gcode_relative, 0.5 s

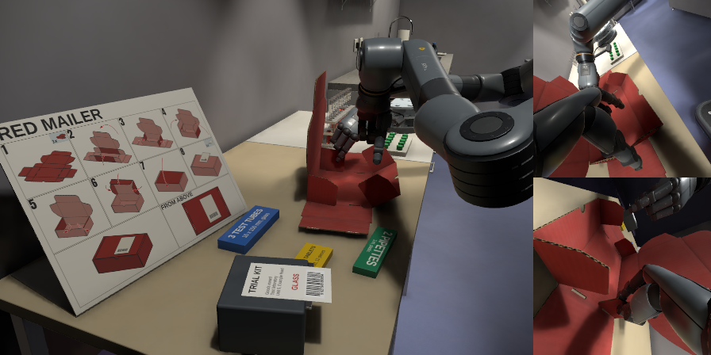R 620 -200 49, 48 9 -87, 6 99 13, 0, tips 13 42 122, 24 52 125, 6 45 64, -14 43 56. L 491 -10 128, -2 14 -99, -22 96 14, 61, tips 17 6 124, 28 -99 125, 6 -44 75, -13 -40 67. Base. Camera 354 867 404, 39 -85 -36, -91 -41 -1

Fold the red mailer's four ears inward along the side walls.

T2 G91 G1 X-76.8 Y43.0 Z0.1 A6.5 B1.5 C-2.3 S61.0
